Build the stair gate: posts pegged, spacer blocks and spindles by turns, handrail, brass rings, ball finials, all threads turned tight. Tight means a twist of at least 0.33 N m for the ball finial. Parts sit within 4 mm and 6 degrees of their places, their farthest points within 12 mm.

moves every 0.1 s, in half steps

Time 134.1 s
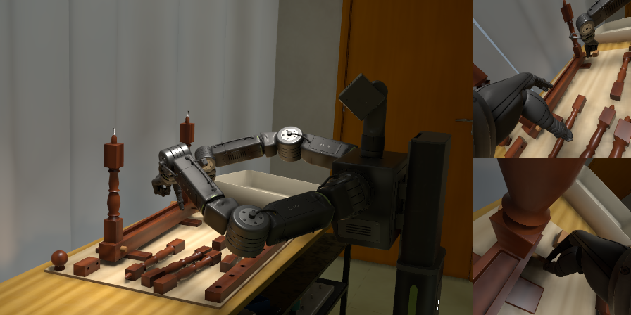C511 R474648788479597486538522590000t513531605i514547605m505538553r492536547l482535543e549585771 L461613677514594530556518419081t512511603i519412605m505411605r492467556l482467550e513606592

L500538641493486504500e445512588
L500538641493486504500
L500536641493486504500
L498536642492486502500
L499538644492486502500
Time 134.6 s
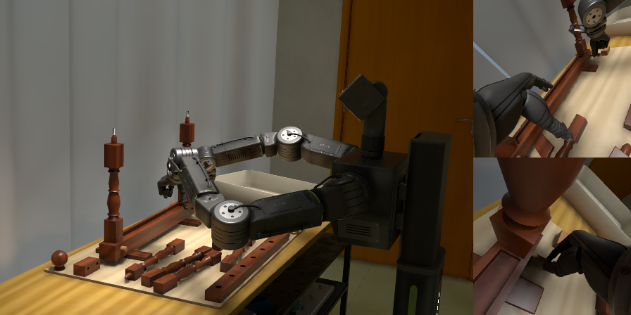C511 R474648788478597486538522590000t513531605i514547605m505538553r492536547l482535543e549585771 L460621704510596526563514424081t512511603i519412605m505411605r492467556l482467550e503609610

L499538644492486502500
L500538641492486502500
L500538641491486504500
L498540640491486504500
L494540641493486504500
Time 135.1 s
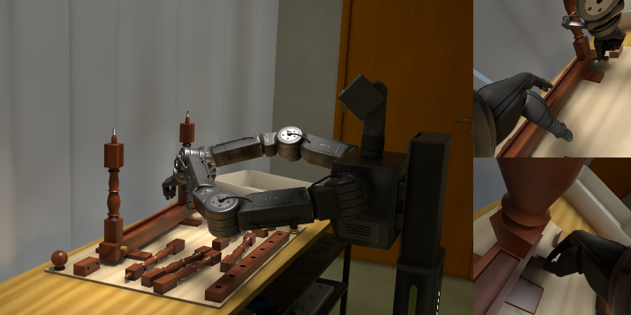C511 R474648788478597486538522590000t513531605i514547605m505538553r492536547l482535543e549585771 L459629732507598521570510429081t512511603i519412605m505411605r492467556l482467550e498610636

L478542634494488501500
L457542624494492501500
L437538606
L431538587
L450548554
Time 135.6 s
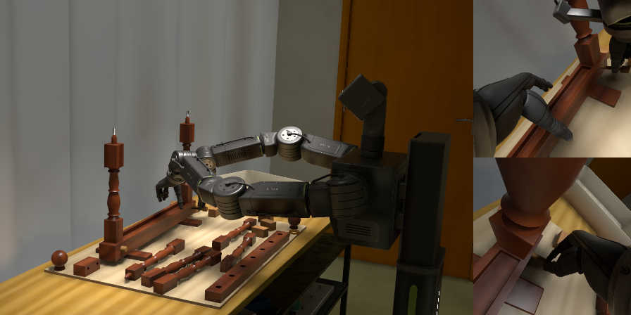C511 R474648788478597486538522590000t513531605i514547605m505538553r492536547l482535543e549585772 L450636755507598518572507431081t512511603i519412605m505411605r492467556l482467550e503606666

L477558526501498504500
L495560505
L503552495
L503534495
hold
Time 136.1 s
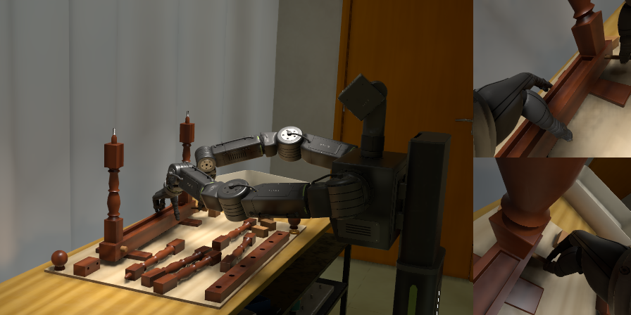C511 R474648788478597486538522590000t513531605i514547605m505538553r492536547l482535543e549585772 L448647757505598518573509432081t512511603i519412605m505411605r492467556l482467550e506609672

L503506497
hold
hold
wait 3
L503498495
hold
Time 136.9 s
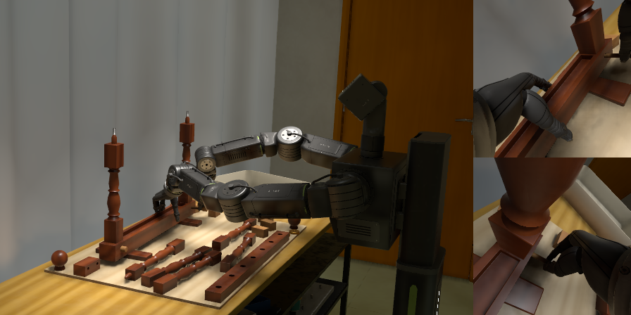C511 R474648788478597486538522590000t513531605i514547605m505538553r492536547l482535543e549585772 L448647757505598518573509432081t512511603i519412605m505411605r492467556l482467550e506610672

L505498495
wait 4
Li501498499
hold
R502500500 L507498494500498500500
R500500500 L508498492
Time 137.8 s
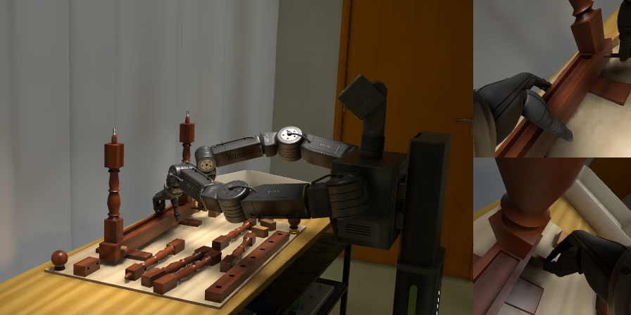C511 R474648788478597486538522590000t513531605i514547605m505538553r492536547l482535543e549585772 L448647757505598518573509432081t512511603i520412605m505411605r492467556l482467550e506610671

R498498500 L510500492e494498491
R496498501 L513500493
R496498501 L515500493
R496498501 L515498495
R496498499 L513498495
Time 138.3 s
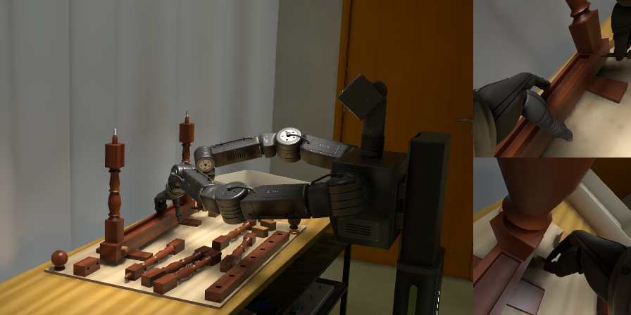C511 R473648789479597486538522590000t511531605i514547605m505538553r492536547l482535543e548586770 L450647756505598518574509433081t512511603i519407602m505411605r492467556l482467550e505611668

R496498499t505510497 L513498495i502504502
Li502506502
R502498498 L504500499i503508503
R509498496 L495500503i503510504
R511496495 L491498504i503511504
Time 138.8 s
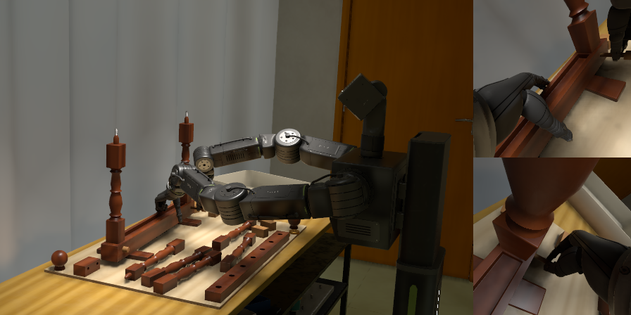C511 R472648789479597486538522590000t512531605i514547605m505538553r492536547l482535543e548586770 L450647755505598518574509433081t512511603i520406602m505411605r492467556l482467550e505611668

L495498503500502500500i502510504
R508498498 Li501508503
Li500506502
hold
hold
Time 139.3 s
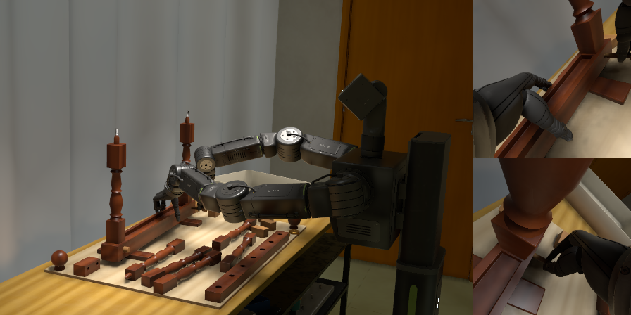C511 R473648788478597486538522590000t513531605i514547605m505538553r492536547l482535543e549585771 L449647756506598519573509432081t512511603i521413605m505411605r492467556l482467550e505610669

Li499503501
Li499502501
hold
Li499501500
hold
Li499500500
Li500499500
hold
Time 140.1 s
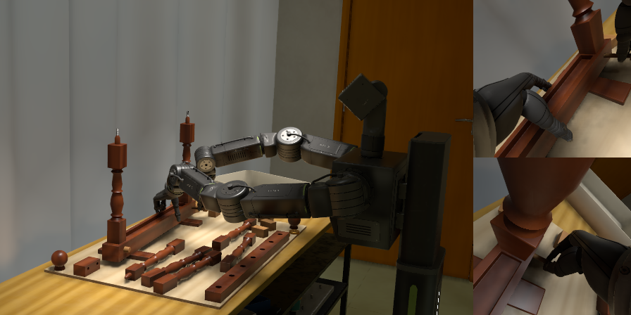C511 R473648789478597486538522590000t513531605i514547605m505538553r492536547l482535543e549585771 L449647756505598519573509432081t513511603i519414605m505411605r492467556l482467550e505610670

Li500498499
hold
hold
Li500499500
hold
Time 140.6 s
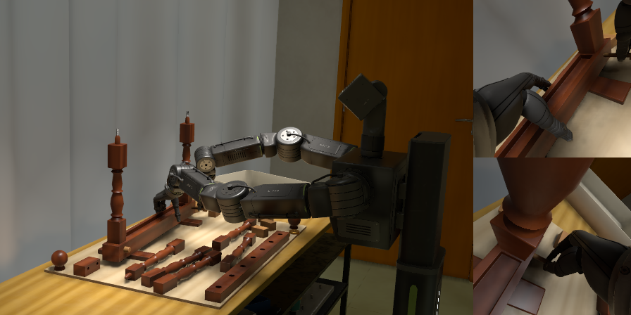C511 R473648789478597486538522590000t513531605i514547605m505538553r492536547l482535543e549585771 L449647756506598518573508432081t513511603i520411604m505411605r492467556l482467550e505610670

hold
hold
hold
Rt502505499i500495499 L498486490
R503496497t499500500i500499500 L492472483
R503494497t500499500i500501500 L484452475
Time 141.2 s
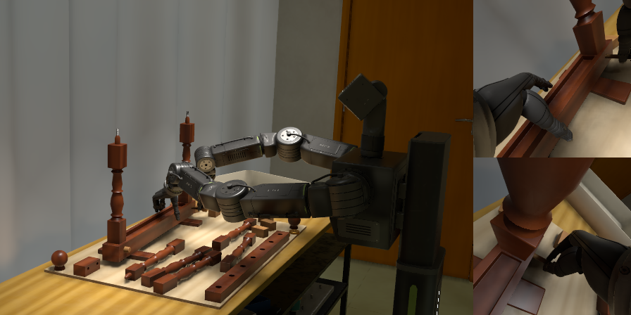C511 R473648788478597486538522590001t512530605i514548606m505538553r492536547l482535543e549585771 L448645755506598518573509432081t513511603i520411604m505411605r492467556l482467550e505609669

R503490497t500499500i500502500e498496492 L486442466
R508476498t501498500i500502500e501482494 L518444451
R515460495t501497500i500503500e508462498 L558454436
R540450485t500492499i499508499m500499503r500500501l500500501e527438521 L595466420
R566448475500498502500t500491499i499509499r500498505l500498504 L613470410
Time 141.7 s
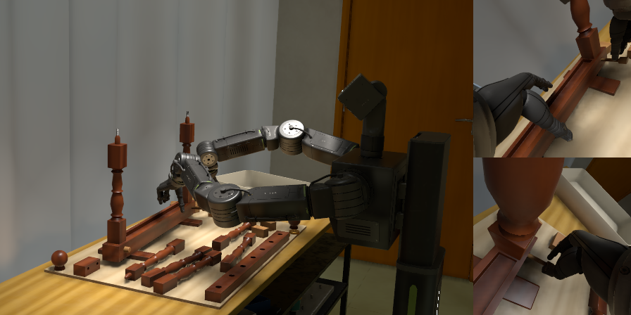C511 R476643787478597486538522590009t513524605i513554605m505537554r492536548l482535544e551579772 L455635744505598519573509433081t513511603i520411604m505411605r492467556l482467550e500609655

R581452468503484503500i499508500m500499506r500499504l500499503 L611470400502502498500
R582456462504466507500m500500504 L597464391502506498500
R562462458508444510500m500500505r500500502l501499503 L563460376503510497500e504498368
R542468456511426512500m500499503e566446539 L530458365505514497500e513490364
R525472456511416514500m500500503l501499503e559462536 L505456356507514496500
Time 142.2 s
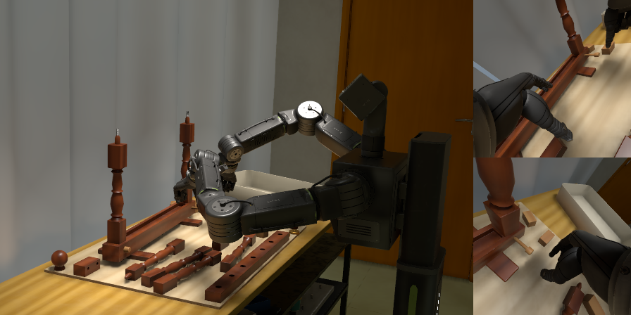C511 R489635780477596484508518598017t513519604i513560605m505536561r492534553l482533549e565564782 L469628721506598521570511429081t513511603i520411604m505411605r492467556l482467550e499611628

R517476455512412516500r500500502e559486546 L495454354509516496500
R515476458512410516500l500500501e560512559 L490452353510516498500
R516476460514410517500r500500502e559526563 L490452353510516498500
R514474460514412517500 L490452353510516498500
R514474460514412517500 L490450353510518498500
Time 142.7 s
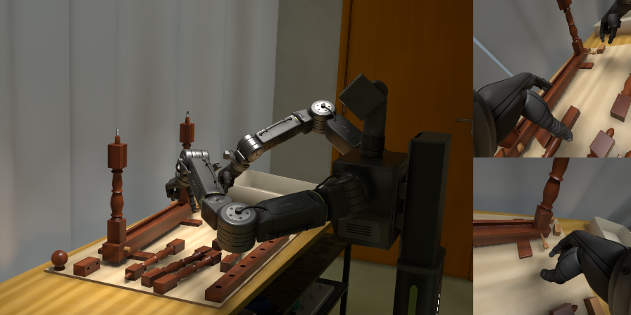C511 R491630771478595479448507585017t512519604i513560605m505537562r492534555l482533550e577563793 L466619692510596527562515423081t513511603i520411604m505411605r492467556l482467550e507608602

R514476460512412518500 L488452353510518498500
R514476460512410518500 L488452353510516498500
R514476460512410518500e549528536 L488452353510516498500
R514476460512412518500e542530532 L489452355510516500500
R513478464512418518500e534524525 L489454363510516500500
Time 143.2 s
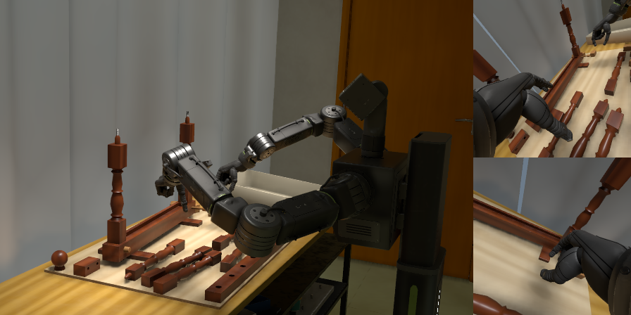C511 R493626763481595475408492539017t512519604i513560605m505537562r492534555l482533550e587568800 L464610664514594532554520418081t513511603i520411604m505411605r492467556l482467550e518603585

R510478469510426516500 L491456373510514500500
R509482476507440515500 L493464393508512498500
R506486480506452511500 L494472417506510499500
R505490487504470507500 L497482447
hold
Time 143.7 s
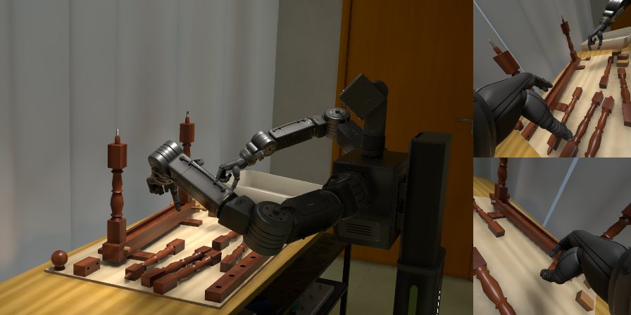C511 R495623758483595474401483504017t512519604i513560605m505537562r492534555l482533550e591570803 L462604646517592536548524415081t513511603i520411604m505411605r492467556l482467550e524600580

L502494489
R502498500500498500500
hold
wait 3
R504500501
L503500503
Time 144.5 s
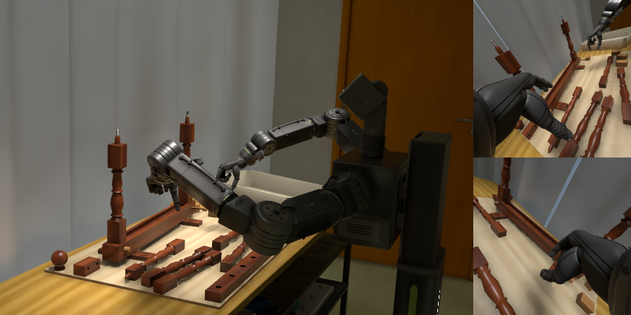C511 R495623758483595474401483502017t512519604i513560605m505537562r492534555l482533550e591570803 L462603645517592535548524415081t513511603i520411604m505411605r492467556l482467550e524600579

R504502499 L501500506
hold
R502500500
hold
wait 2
Rt513506500i500510500m500499504r500500501
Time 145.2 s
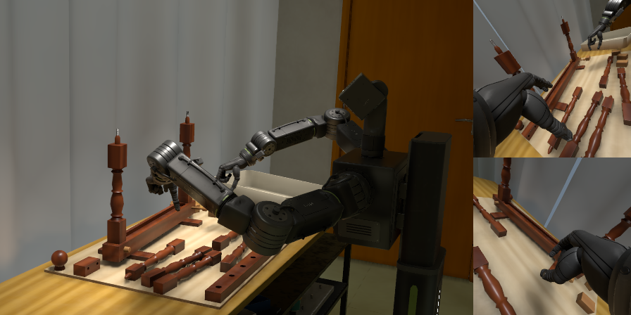C511 R495623758483595474401483502017t512519604i513560605m505537562r492534555l482533550e591570803 L462604646517592535548524415081t513511603i520411604m505411605r492467556l482467550e524600580

Rt533521494i500527497m499508525r500498513l500499503
Rt542538481i506549486m497543543r497519539l497506525
Rt531550468i507546480m498581527r493562541l489535537
Rt504552462i507531481m500581501r494588512l481564522
Ri506515487l485561501
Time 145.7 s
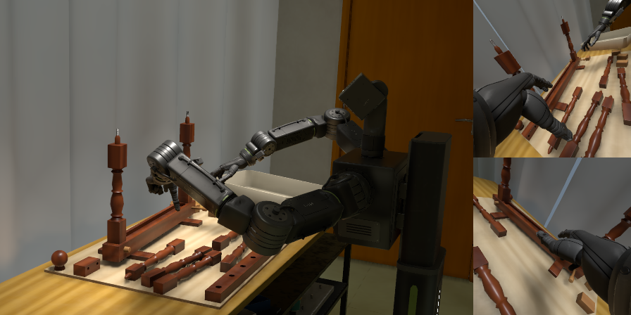C511 R495623758483595474401483502028t560569575i519613589m503608602r486588602l470562588e591570803 L462604646517592535548524415081t513511603i520411604m505411605r492467556l482467550e524600580

Rt491515489i503504497m501517488r500525488l496539486
Rt495501501i501482512m500500499r500503497l500513490
Rt499490510i498444515m500459516r501476513l502498501
Rt494482517i496421487m500419499r504435506l506464513
Rt484474519i496438460m501419465r506418473l514435495
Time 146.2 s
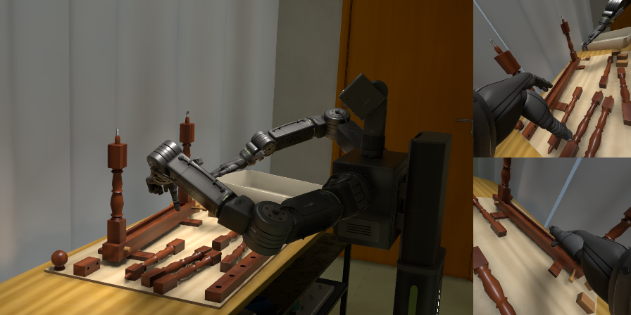C511 R495623758483595474401483502000t548577573i519564598m503583606r487590601l468590582e591570803 L462604646517592535548524415081t513511603i520411604m505411605r492467556l482467550e524600580

Rt481480514i498470459m501450451r505440452l513439469
Rt485489506r502478455l514468461
Rt493497500l506494475
Rt498497500i500500495m500500494r500501493
Rt500496501i500501496 B500500499
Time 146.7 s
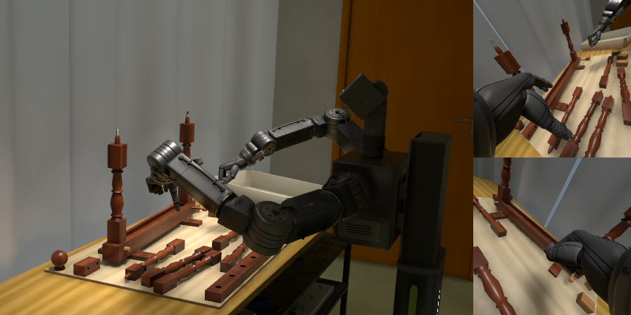C511 R495623758483595474401483502000t529558585i517534557m504533557r492531550l482531549e591570803 L462604646517592535548524415081t513511603i520411604m505411605r492467556l482467550e524600580

Rl500500498 B500497491
Rt500498500 B501491475
B502484457
Rl500500499 L506496509 B502479444
Rt499500500l500501499 B502476435
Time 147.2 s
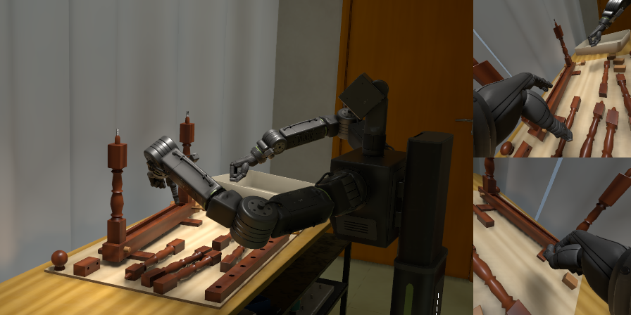C511 R506623776481595476402484513000t530555585i517535554m504533554r492531550l482531547e607570810 L461604668521592533538524411081t513511603i520411604m505411605r492467556l482467550e515600595

B502476432
B502477435
B502480444
B502484457
B501491473
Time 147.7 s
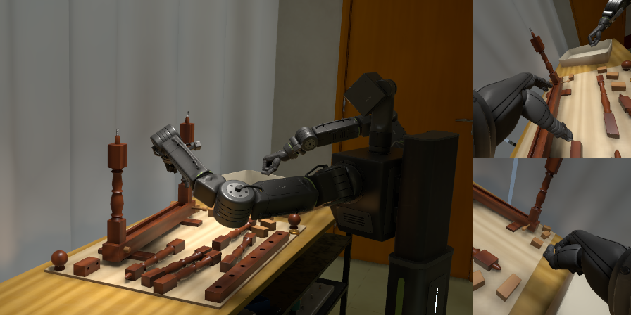C511 R533623807476595480407483534000t529555585i517535554m504533554r492531550l482531546e639570818 L466603711527592528518524404081t513511603i520411604m505411605r492467556l482467550e504600628

hold
hold
hold
hold
hold
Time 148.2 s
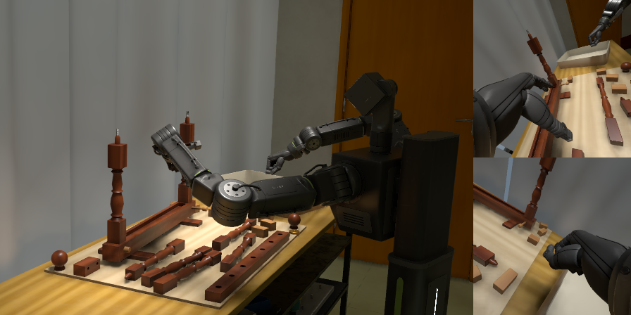C511 R535623808476595481408483535000t529555585i517535554m504533554r492531550l482531546e641570818 L466604713528592528516524404081t513511603i520411604m505411605r492467556l482467550e503600631

hold
hold
hold
R482508485 L502512526496494499500
R460518474 L500528557491486496500
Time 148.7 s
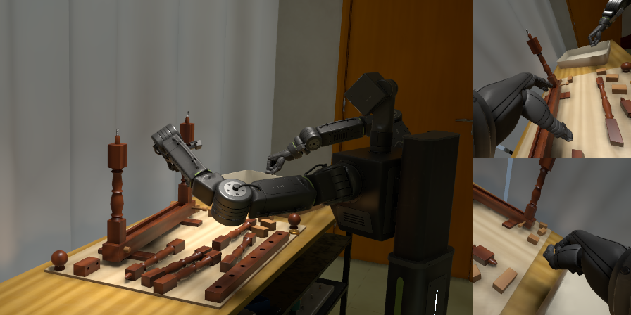C511 R535623808476595481408483535000t529555585i517535554m504533554r492531550l482531546e641570818 L467604714528592527517523404081t513511603i520411604m505411605r492467556l482467550e503600631

R431532458 L500544592486476493500
R413540447 L498556615483470489500
R403544439e383514480 L499562627483468489500
R400544436e380522475 L500564633481466490500
R400546434e381528469 L500564633481466490500
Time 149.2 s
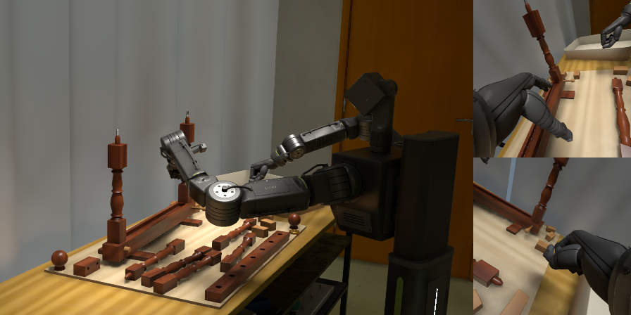C511 R518630799476595481408484535000t529555585i517535554m504533554r492531550l482531546e621572816 L466615736530593522535511407081t513511603i520411604m505411605r492467556l482467550e497605646

R398546434500500502500e383534462 L500564633481466490500
R398546434e383538454 L501564635481466490500
R398546436e390540448 L496564634481466490500
R407542440e398540445 L479562629484470493500
R417536447500498502500 L459558622487476495500
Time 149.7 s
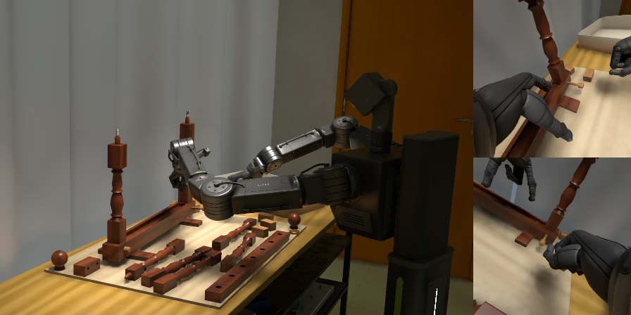C511 R498640786476595481408484535000t529555585i517535554m504533554r492531550l482531546e599579807 L465628762533593517555495417081t513511603i520411604m505411605r492467556l482467550e494608670

R433530455 L438550608
R447522464 L432546591
R467514479 L452550570
L481558551
L504560536
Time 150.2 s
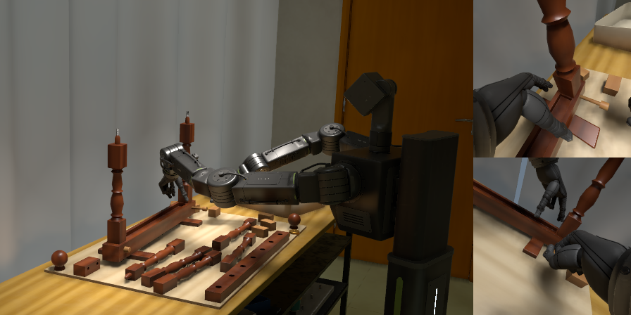C511 R487645780476595480407484534000t529555585i517535554m504533554r492531550l482531546e589584800 L454637779534593515560491420081t513511603i520411604m505411605r492467556l482467550e498606695

L510552527
L510534516
hold
hold
hold
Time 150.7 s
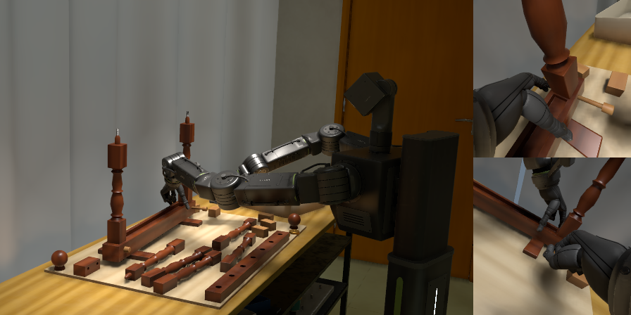C511 R487645780476595481407483534000t529555585i517535554m504533554r492531550l482531546e589584800 L455645783533593516560492421081t513511603i520411604m505411605r492467556l482467550e500609698

hold
hold
hold
L503498497
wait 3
R500520498 L505498497
R496542499
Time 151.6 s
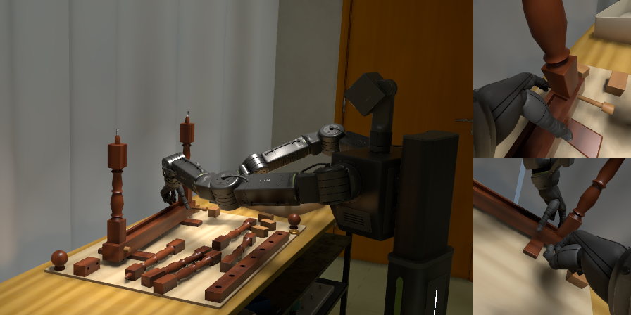C511 R487645780476595481407483534000t529555585i517535554m504533554r492531550l482531546e588584800 L455645783533593516560492421081t513511603i520411604m505411605r492467556l482467550e500609698

R492562500 L507498496
R490566500500502502500e478546484
R490552502e482538485 L507498496
R490532502 L507498496
R492514502 L509498496
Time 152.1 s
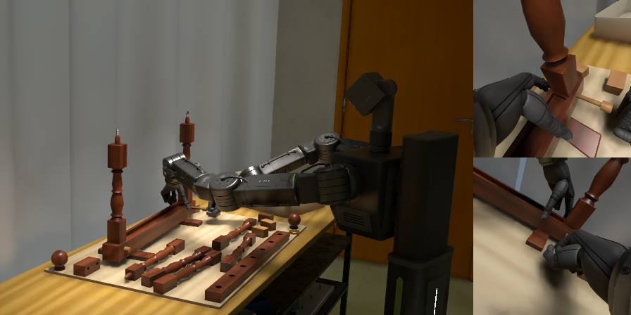C511 R484656780475595481408483535000t529555585i517535554m504533554r492531550l482531546e585592798 L456646782533593516561492421081t513511603i520411604m505411605r492467556l482467550e499610697

R491506504 L511498495
R489504505 L525498493
R483504506 L538498488e490510463
R477502507 L539498490i501501500
R473500508m500501501
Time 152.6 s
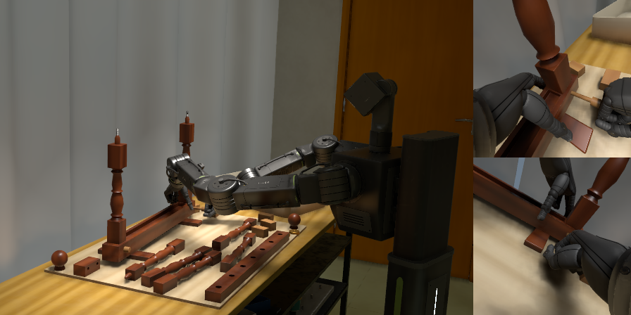C511 R481658781475595481408482535000t529555585i517535554m505532551r492531550l482531546e583594796 L459645781532593516561492422081t513511603i516401600m504408604r492467556l482467550e498611691

R472500510m500502503 Li503512505m501503501
R469500509m500503505 Li505516507m502506501
R469500509m500504506 L518502500500504500500i506520509m503509502
R469498507m500504507 L518502500i507523510m504510502
R471498506e478550464 Li507526510m504511502
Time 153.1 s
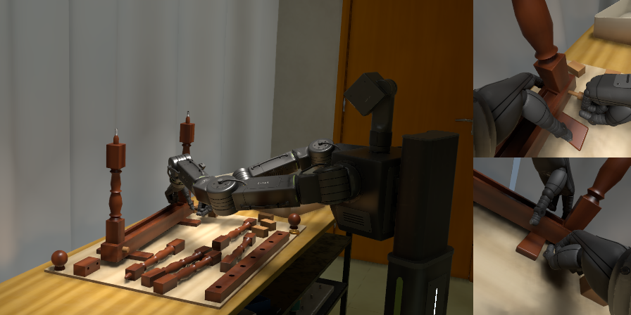C511 R475658784473594482409480536000t529555585i517535554m505532549r492531550l482531546e579597791 L459645781532593517563492423081t512511603i514398597m502404603r492467556l482467550e497611690

R473498508m500504508 Li508529511m504513503
R479500507 L527502500i508532511m505515503
R487500505m500505509 L532502497i508535511m505516503
Rm500505509 L534502497i507537511m505517503
R504498501e497524488 L531502499i507540511m505519503
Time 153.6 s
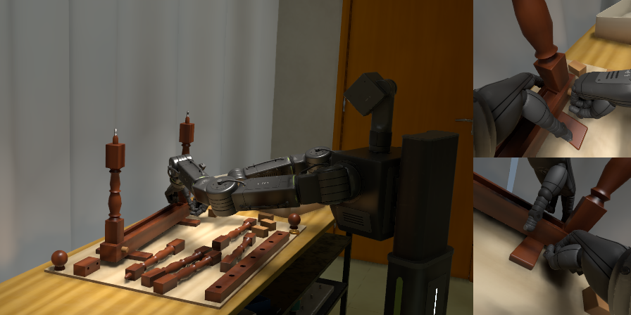C511 R470658785472594482409479535000t529555585i517535554m505532549r492531550l482531546e577602787 L459645780532593518564492424081t512511603i515397597m503402603r492467556l482467550e497611689

R527498494m500506510e517510521 L525502503i508541512m505522503
R552496487e533494548 L520502506m505524503
R560496485m500506510e536490552 L508502508i508541511m505524502
R552496487e529492539 L498502509i506537508m503520501
R535496492e514492519 L495504505
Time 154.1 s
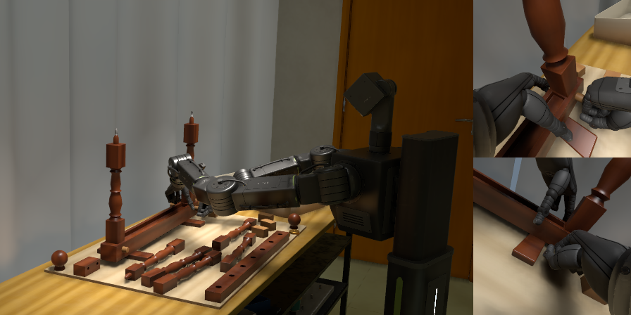C511 R476658783473594482409480535000t529555585i517535554m505536557r492531550l482531546e582602794 L459645781532593517563493423079t513511603i524416606m509422606r492467556l482467550e498611691

Rm500503505e506494507 Li501523502m500504500
R512496497499498496500 Li500517501m498490500
Rm500501502 Li499512501m497485499
R504496499m500501500 Li498509501m497486499
Rm500500499 Li497506501
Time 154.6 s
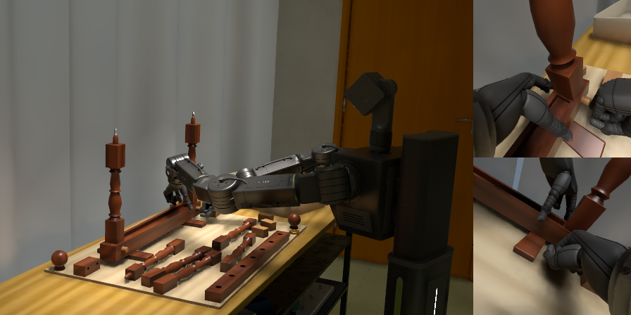C511 R479658782475595482408482535000t529555585i517535554m505537559r492531550l482531546e583601796 L458645782533593517562493422079t513511603i527424607m506413605r492467556l482467550e498610693

Li497503501
R504496499500502498500m500499499 L510500498498504498500i497501500
R507496494498506498500 L513500495498506498500i497498500
R505496493m499499499 L517500494500508500500i498496499
R503498495m499499499 L519500492500510500500i498494499
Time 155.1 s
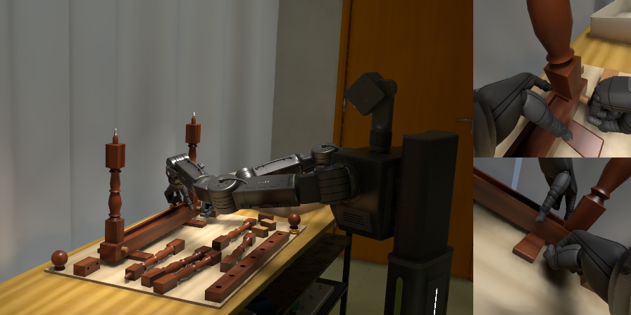C511 R479658781475595481408483537000t529555585i517535554m504536558r492531550l482531546e583600795 L459646781533593515560491420081t513511603i522421607m505411605r492467556l482467550e498611692

R490498500500502500500m500498497 L528500490i498493498
R475496506m501499498 L546500484i498493498
R467496509m501499498e475522462 L553500482498504500500i499495498
R471498508e474526465 L550500485
R479500507e486528472 L541500493i505510505
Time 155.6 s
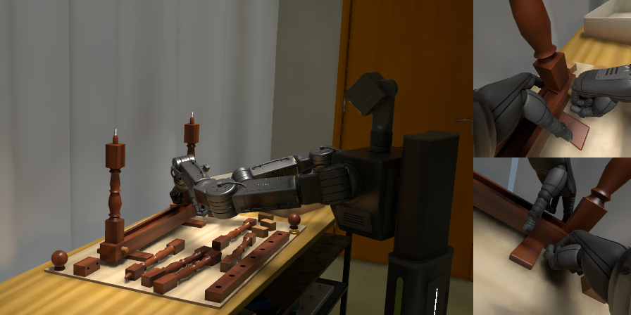C511 R475657782474595482409482538000t529555585i517535554m505531547r492531550l482531546e581602792 L464645778533593515559492419081t513511603i512397596m502402603r492467556l482467550e497613686

Re487524478 L534502497500506498500i508518509m503510502
R508500498m499504509e502522498 L523502503i510525512m505515504
R534500488m499505510e519512522 L508502508i512528514m507520505
R551498483m499505511 L495500513i512531515m507524506
R551498483m500505508 L485500516i511535514m505524505
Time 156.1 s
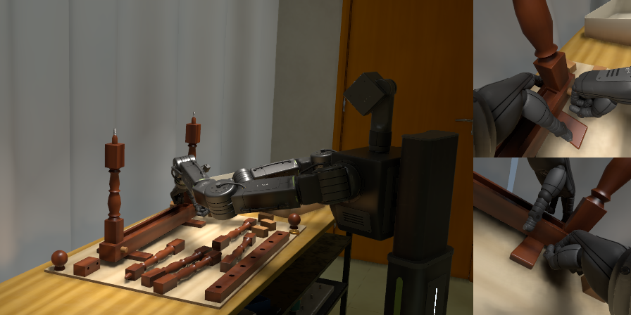C511 R476657782472594482410481538000t529555585i517535554m504532551r492531550l482531546e583605795 L464645778534593515560492420081t512511603i514397597m503402603r492467556l482467550e497613686

R540498487m500503505 L484502512i507533510m504518503
R525498491 Li503526505m502510501
Rm500502503 Lm500494500
Rm500501502 Li500512501m498489499
Rm500500501 Li500507501m498489499
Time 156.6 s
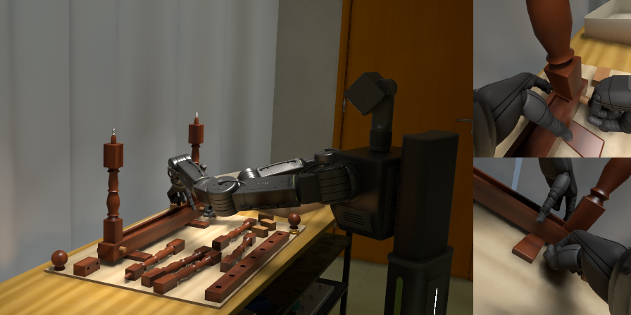C511 R482657780475595482409483538000t529555585i517535554m504536557r492531550l482531546e586605798 L462646780534593514557492418077t512511603i523424608m507419607r492467556l482467550e498612690

Li500504501
Li499501500m499497499
R502496502m501500500 L504498499i499499500
R508482498m501500499 L501486494i499496499
R515466495 L499472484i499494499
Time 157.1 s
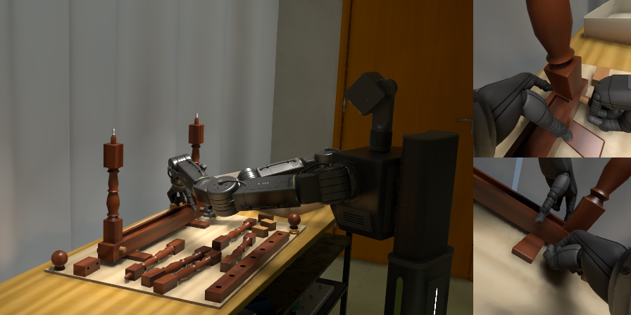C511 R482657780475595481409483537000t529555585i517535554m505535557r492531550l482531546e586604798 L462645780534593514557491418081t513511603i523423608m505410605r492467556l482467550e498612690

R532444489m500499497 L494452473i498492498
R545430482 L496440464i498490497
R551426479e530452532 L521444448i498492497
R549428479m499499499e529456529 L553456435i499494498e484498416
R543440482e525462521 L583466419e486502388
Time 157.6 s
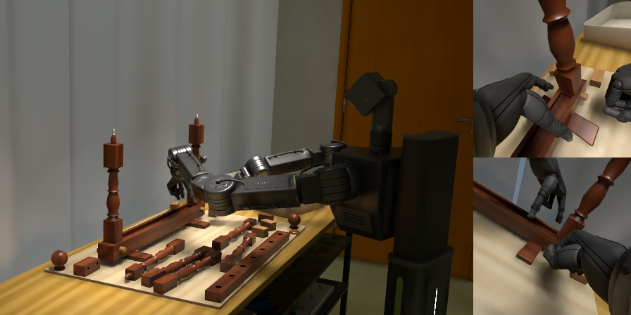C511 R489645777475595482409483537000t529555585i517535554m505534554r492531550l482531546e591597804 L463636772534593514557492418081t513511603i520415606m505410605r492467556l482467550e495610681

R536450486 L597468409
R525468491 L593464400502506500500
L575456394506512501500
L539444387511520506500
L505436382516528509500
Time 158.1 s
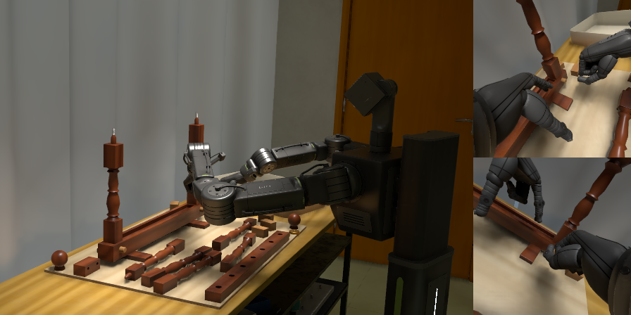C511 R493638775475595482409483537000t529555585i517535554m504534553r492531550l482531546e594593806 L478628753533593515553495415081t513511603i520413605m505410605r492467556l482467550e495609656

L480428381519532510500
L470426382521534512500
L466424383523536511500
L464424383523536511500
L466428391521532512500
